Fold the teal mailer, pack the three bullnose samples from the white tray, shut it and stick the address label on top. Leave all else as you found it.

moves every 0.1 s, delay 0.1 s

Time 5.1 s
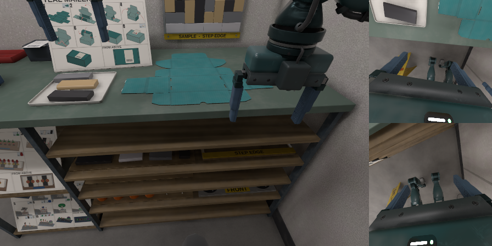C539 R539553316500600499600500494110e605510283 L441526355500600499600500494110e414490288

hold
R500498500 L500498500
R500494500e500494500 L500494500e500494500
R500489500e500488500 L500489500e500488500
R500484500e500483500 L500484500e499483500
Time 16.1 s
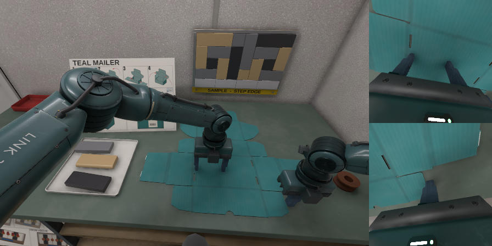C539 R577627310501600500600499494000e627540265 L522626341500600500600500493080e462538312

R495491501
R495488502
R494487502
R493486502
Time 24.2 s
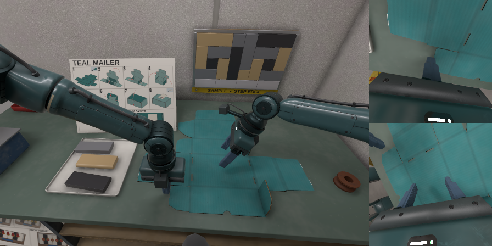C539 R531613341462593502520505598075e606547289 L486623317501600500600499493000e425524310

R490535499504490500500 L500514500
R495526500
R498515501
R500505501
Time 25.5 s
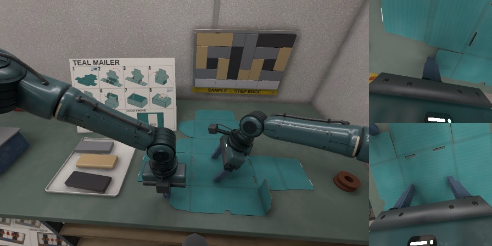C539 R527625340462593501506501600083e602554292 L487625317499600500600501494000e426528311

L508486501
L511485501
L514484500
L518485500
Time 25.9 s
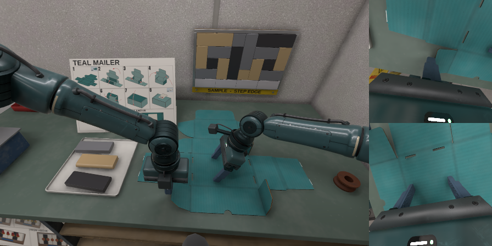C539 R527625340462593502506501600083e602554292 L489620317499600500600501494000e426525310

L521487500500500498500
L525494500499500493500
L528501500499500487500e499506501
L527506500499501484500
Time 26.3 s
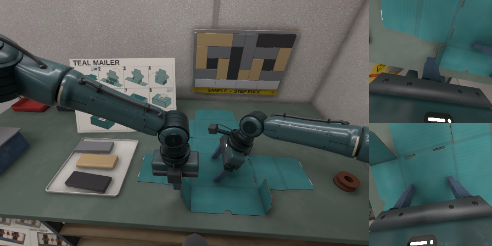C539 R527625341462593502506501600083e601554292 L496614317502600500600498494000e429523311

L526507499499501483500
L525511499499500483500
L522515499499500484500
L517518500499500485500
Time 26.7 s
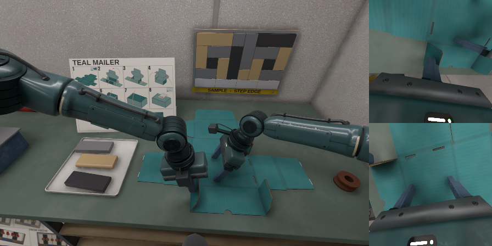C539 R527625340462593502506501600083e601554292 L507617316526597498596474494000e427530311

L513519500499500488500
L508516500500500493500
L504512501
L502508501
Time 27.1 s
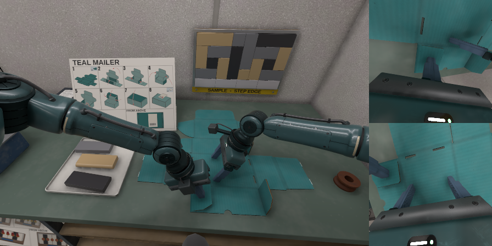C539 R527625340462593502506501600083e601554292 L513624316542591497591458494000e424539311

L502505501e504499502
L501486501500500504500e505484501
L500465502500500507500e506472500
L496455511500500508500e503468498
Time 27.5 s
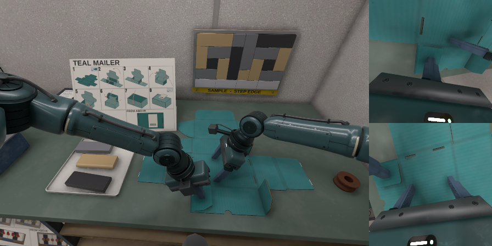C539 R527626340462593502506501600084e601554292 L513623316541591498591459494000e425537312

L489461521500500509500
L482479535500500509500
L477498543500500509500
L475508547500500508500
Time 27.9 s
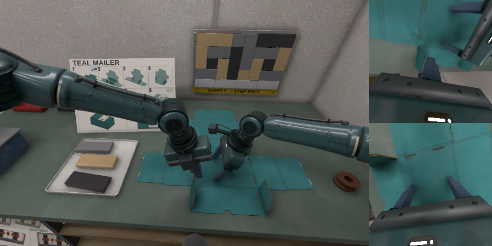C539 R526625340462593502506501600083e601554292 L509608325529596498596471494000e425527311

L476509548501500508500
L476510547501500509500e511507503
L475510547501500509500e515507504
L475510547501500508500e518510505
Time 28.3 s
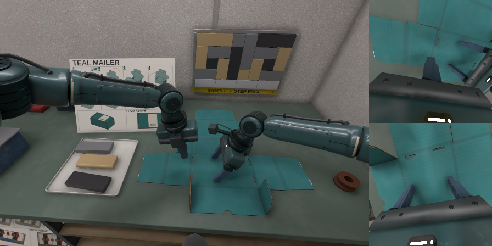C539 R527625340462593502506501600083e601554292 L499611344517599499598483494000e428531312

L477513545501500508500
L482523538501500509500
L488531529501500508500
L494523516501500505500
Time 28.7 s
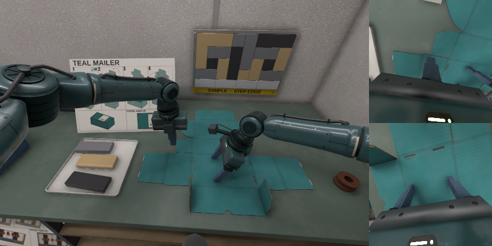C539 R527626340462593502506501600083e601554292 L489617363505600499600495494000e437538313

hold
L499501501
hold
hold
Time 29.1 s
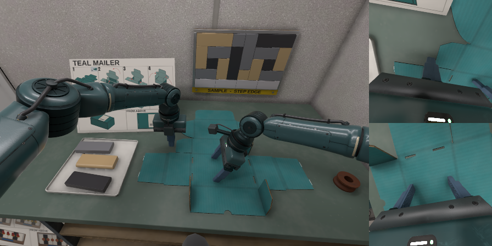C539 R527626340462593502506501600083e601554292 L488623367500600500600500494000e441543314

hold
L500501501
hold
L501502501
hold
L500501501
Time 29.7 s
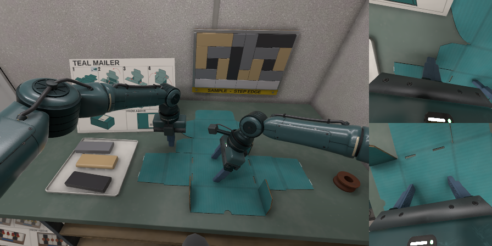C539 R526626340462593502506501600083e601554292 L488623367500600500600500494000e442543314

hold
L500505501
L500513500
L504515500
L511509500
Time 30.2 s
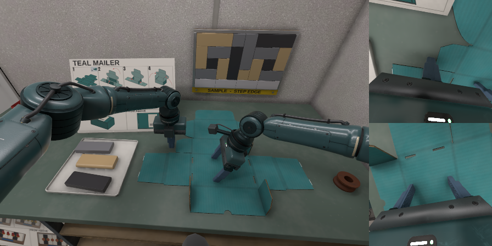C539 R526626340462593502506501600083e601554292 L488627367500600500600500494000e442544314

L513500500
L509496500
L507493499
L506491498
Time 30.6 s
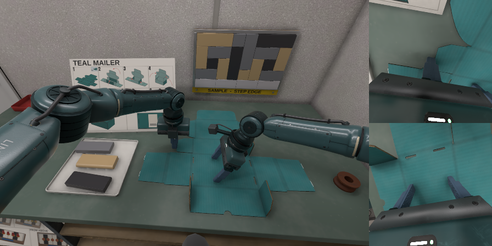C539 R527626340463593501506501600084e601554292 L491626367499600500600501494000e446546313

L507490498
L508489498499500499500e503490500
L510488498
L513487497
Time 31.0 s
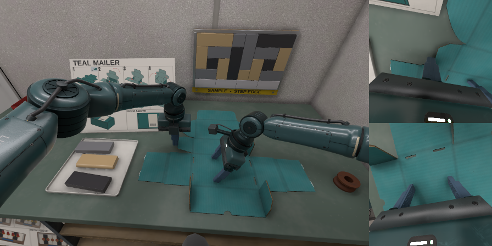C539 R527626340462593502506501600084e602554292 L492622367499600501600501494000e446543314

L516487497
L519488497
L522491497499501496500
L526496497499501490500
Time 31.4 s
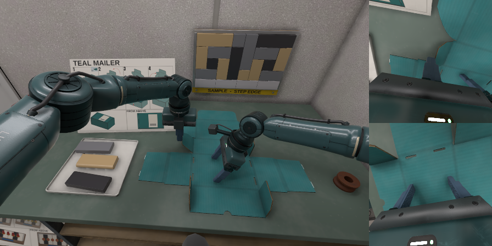C539 R527626340463593502506501600084e602554292 L497615367500600501600500494000e449540314

L527502497498500486500
L526506499498500483500
L524510500499500483500
L524514499499500483500
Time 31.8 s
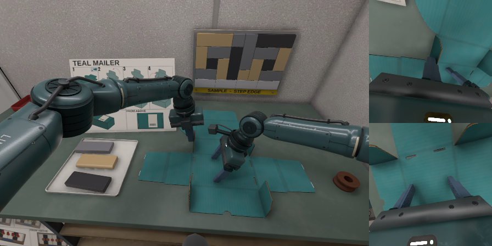C539 R526626340462593501506501600084e601554292 L508616366520598498598480494000e448543314

L521517499499500484500
L515520500499500486500
L509518501500500491500
L505515501500500496500e504509499
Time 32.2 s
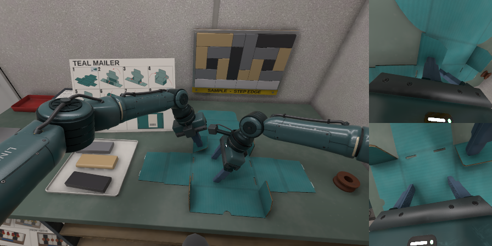C539 R527626340462593501506501600084e601554292 L516623365541591497591459494000e446551313

L503511501
L501508501
L501499501501499503500
L501483501504499509500
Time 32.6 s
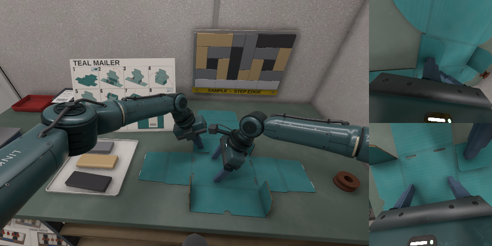C539 R527625341462593502506501600083e601554292 L517625366542591497590458494000e447554313

L500467501506499513532
L498459501506499515500
L492465507506499515500
L483476516506499514500e512476499
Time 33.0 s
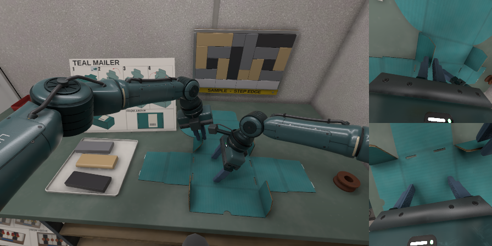C539 R526625340462593502506501600084e601554292 L516611366525597506597476493017e448542314

L478493520505498514500e516487498
L481513519505498515500
L489525514504499511500
L496525509503500506500
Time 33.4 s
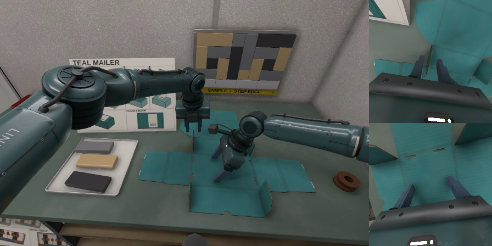C539 R526625340462593502506501600084e601554292 L508611373504599514600497494032e455537313

L499518505
L500509502500500500500
L500503501
hold
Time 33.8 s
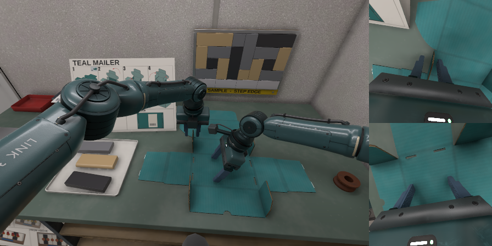C539 R526625340462593502506501600084e601554292 L508617375501599515600500494032e460543312

L500500501500500500468
hold
hold
hold
hold
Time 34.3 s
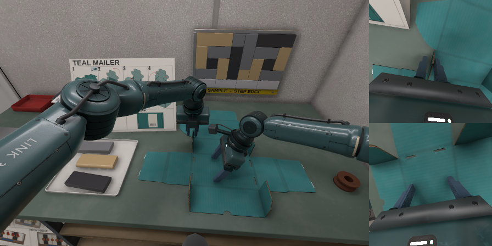C539 R526625340462593502506501600084e601554292 L508617375501599515600500494013e460542312

hold
hold
hold
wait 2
L500498498501500500508
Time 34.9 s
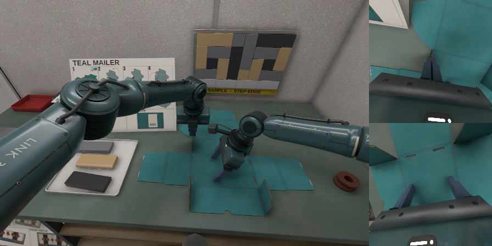C539 R526625340462592502506501600083e601554292 L508617375501599515600500494002e460542312

L501495494502500500500
L501491489503500500500
L500490485504500500500
L500490481505500500500
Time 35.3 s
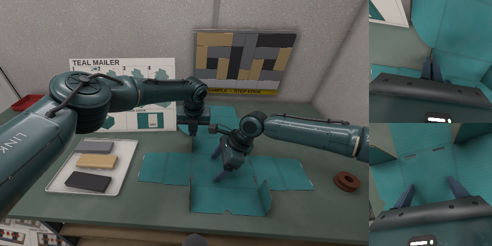C539 R526625340462592502506501600083e601554292 L508615373501598520600500494003e456538313

L500492478505500499500
L501494474505500499500e486477499
L501497472505500500500e490477497
L501501472505501500500e493481497
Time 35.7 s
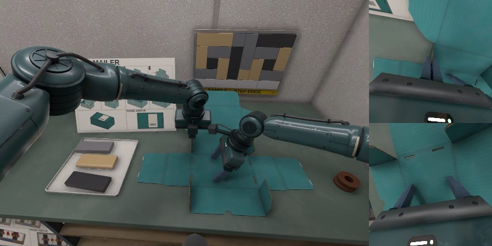C539 R526625340462592501506501600084e601554292 L507611365501596529600500495003e448529313

L501505472505501499500
L501510472504501499500e494495499
L501513473504501499500e493504501
L501516477504501499500e496506501
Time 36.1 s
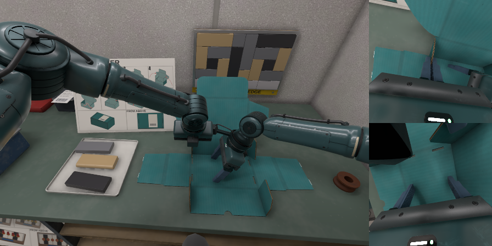C539 R526626340462592502506501600084e601554292 L507611355502592539600500495003e445522312

L501516482504501499500e501506501
L502512489
L502508495499501500500
hold
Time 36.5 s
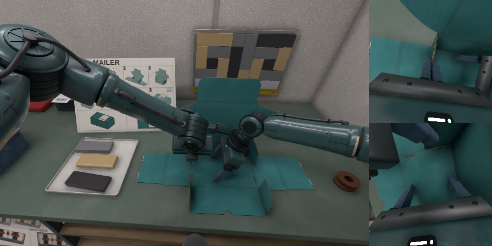C539 R526625340462592502506501600083e601554292 L507615348502589545600500495003e445523312

hold
L501504499499501500529
hold
hold
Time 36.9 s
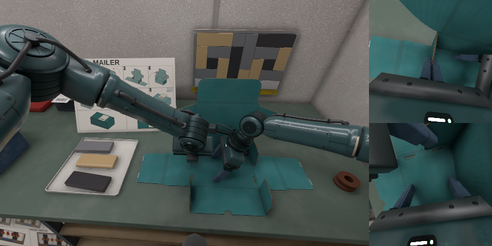C539 R526625340462592502506501600084e601554292 L507615347502589545600500494008e445523312

hold
hold
hold
L500498500
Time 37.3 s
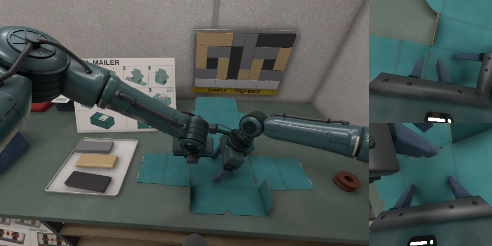C539 R526625340462592502506501600084e601554292 L507616347503589545600500494032e445523312

L499482493
L497467482501499500500
L497471469502499500500e493474493
L497485459e499480494
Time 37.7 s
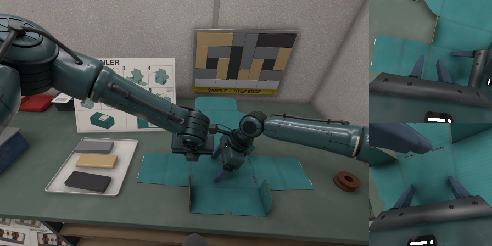C539 R526625340462592502506501600084e601554292 L506608343503589545600500494032e442518311

L498496454501500500500e504488496
L498501451502500500500e509493497
L498504451e515497498
L498506454501499500500
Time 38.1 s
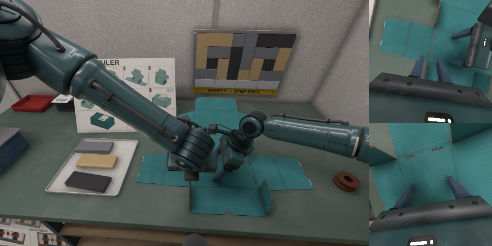C539 R526625340462592502506501600084e601554292 L505604324503588548600500495032e444512309

L498518467501499500500
L499531481501500500500
L500532495
L500524504e509516503
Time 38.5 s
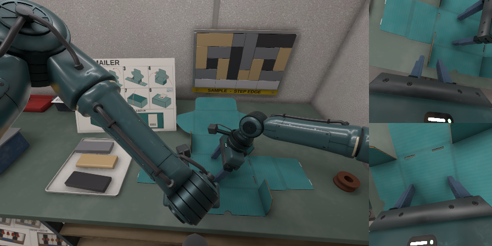C539 R526625340462592502506501600083e601554292 L504612309502587550600500496032e451517310

L500513505
hold
hold
L500500501500500500468
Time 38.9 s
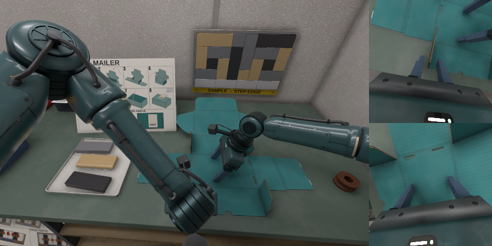C539 R526626340462592502506501600084e601554292 L504618310503587550600500495032e453522311

hold
hold
hold
hold
